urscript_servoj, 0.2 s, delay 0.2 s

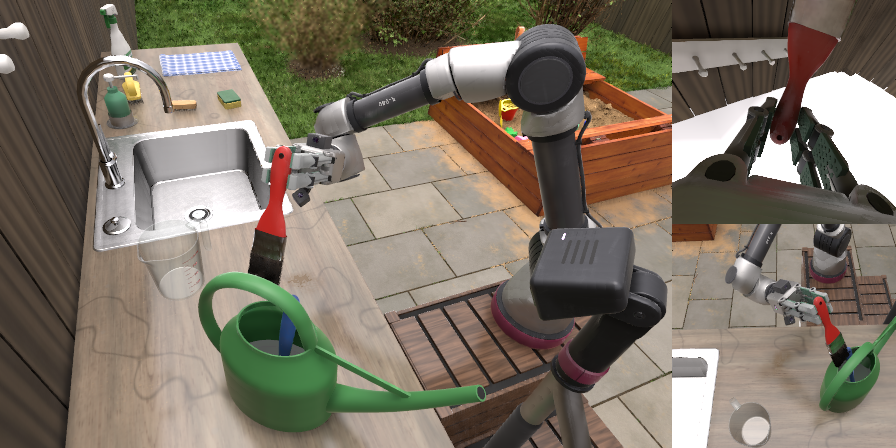R joints -52 20 103 117 99 -120, 384 480 410, -62 63 46, -70 -72 5, 29. Camera -98 604 760, 67 -30 -68, -35 -93 6
servoj([-0.9092, 0.3554, 1.8017, 2.0454, 1.7273, -2.0948])
rq_move(188)

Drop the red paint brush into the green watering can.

servoj([-0.9488, 0.3875, 1.8183, 2.0420, 1.7416, -2.1416])
rq_move(210)
